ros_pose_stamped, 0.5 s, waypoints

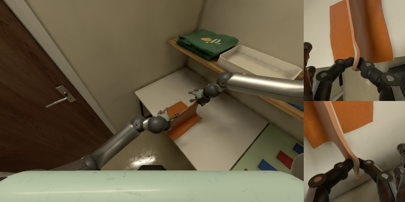R 597 -339 933, 41 -8 -91, 84 41 34, 0, tips 0 -10 144, 23 78 145, 0 7 148, -23 78 145. L 431 -107 930, 47 -36 -80, -86 -37 -34, 0, tips 0 10 146, 23 -78 145, 0 -6 147, -23 -78 145. Base. Head 0 53. Camera 126 -4 1544, 61 0 -79, 0 -100 0
right_pose: {position: {x: 0.5970, y: -0.3388, z: 0.9329}, orientation: {x: 0.535, y: 0.817, z: 0.081, w: 0.197}}
right_gripper: {position: 0.0000}
right_thumb: {thumb_x: 0.0000, thumb_y: -0.0097, thumb_z: 0.1444}
right_index: {index_x: 0.0230, index_y: 0.0779, index_z: 0.1448}
right_middle: {middle_x: 0.0000, middle_y: 0.0066, middle_z: 0.1477}
right_ring: {ring_x: -0.0230, ring_y: 0.0775, ring_z: 0.1449}
left_pose: {position: {x: 0.4312, y: -0.1072, z: 0.9300}, orientation: {x: 0.766, y: -0.561, z: 0.313, w: 0.008}}
left_gripper: {position: 0.0000}
left_thumb: {thumb_x: 0.0000, thumb_y: 0.0103, thumb_z: 0.1456}
left_index: {index_x: 0.0230, index_y: -0.0777, index_z: 0.1454}
left_middle: {middle_x: 0.0000, middle_y: -0.0058, middle_z: 0.1472}
left_ring: {ring_x: -0.0230, ring_y: -0.0777, ring_z: 0.1449}
base: {forward: 0.0000, left: 0.0000, turn_left: 0.000}
head: {pan: -0.001, tilt: 0.918}

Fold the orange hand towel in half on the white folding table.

right_pose: {position: {x: 0.6006, y: -0.3371, z: 0.9310}, orientation: {x: 0.535, y: 0.818, z: 0.080, w: 0.196}}
right_thumb: {thumb_x: 0.0000, thumb_y: 0.0232, thumb_z: 0.1226}
right_index: {index_x: 0.0230, index_y: 0.0780, index_z: 0.1447}
right_middle: {middle_x: 0.0000, middle_y: -0.0421, middle_z: 0.1064}
right_ring: {ring_x: -0.0230, ring_y: 0.0776, ring_z: 0.1449}
left_pose: {position: {x: 0.4350, y: -0.1054, z: 0.9287}, orientation: {x: 0.766, y: -0.561, z: 0.313, w: 0.005}}
left_gripper: {position: 0.0002}
left_thumb: {thumb_x: 0.0000, thumb_y: -0.0238, thumb_z: 0.1221}
left_middle: {middle_x: 0.0000, middle_y: 0.0410, middle_z: 0.1073}
left_ring: {ring_x: -0.0230, ring_y: -0.0783, ring_z: 0.1450}
head: {pan: -0.003, tilt: 0.918}
